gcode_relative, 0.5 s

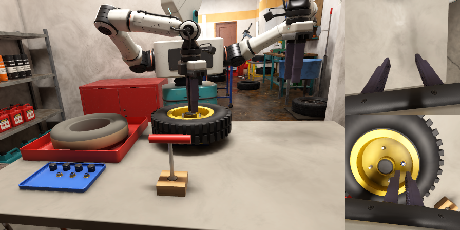R 422 -44 984, 1 0 -100, 96 27 1, 14. L 468 283 1078, 0 0 -100, -97 25 0, 62. Base. Camera 1179 -168 1197, -95 6 -29, 8 99 -6

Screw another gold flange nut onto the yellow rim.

T1 G91 G1 X33.9 Y-99.7 Z3.5 A-0.1 B0.1 C44.3 S21.7
